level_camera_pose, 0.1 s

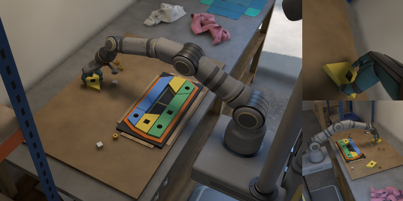R -232 922 1089, -2 98 21, -99 0 -13, 32, tips 13 7 105, 13 68 105, 5 36 59. Base. Camera 1798, 1 69 73, 100 -1 0
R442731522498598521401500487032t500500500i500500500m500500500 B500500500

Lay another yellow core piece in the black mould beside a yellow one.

R442727522498598521401500487017t500510499i501490499m500500498
